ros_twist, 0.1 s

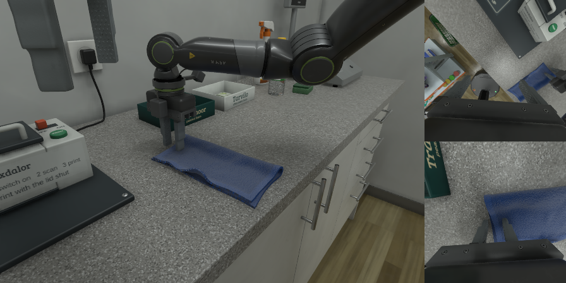R 571 -433 23, 0 0 -100, -75 66 0, 32. L 608 -120 261, 0 0 -100, 0 -100 0, 110. Camera 507 129 299, -4 -90 -44, -100 5 0

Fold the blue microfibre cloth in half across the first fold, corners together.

right_twist: {linear: {x: -0.005, y: -0.002, z: -0.027}, angular: {x: 0.00, y: 0.00, z: 0.00}}
right_gripper: {position: 0.032}
left_twist: {linear: {x: 0.000, y: 0.000, z: 0.000}, angular: {x: 0.00, y: 0.00, z: 0.00}}
left_gripper: {position: 0.110}
